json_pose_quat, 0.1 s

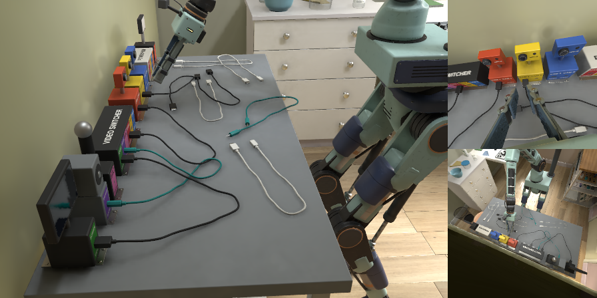R 665 -24 895, 56 10 -83, 18 -98 0, 24. Base. Camera 516 1093 1313, -2 -86 -51, -100 3 -2
{"arm": {"position": [0.665, -0.024, 0.895], "rotation": [0.028, -0.952, -0.084, -0.294], "gripper": 0.024}, "base": [0.000, 0.000, 0.000]}

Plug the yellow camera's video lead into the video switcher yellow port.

{"arm": {"position": [0.662, -0.023, 0.892], "rotation": [0.054, -0.941, -0.166, -0.291], "gripper": 0.027}}
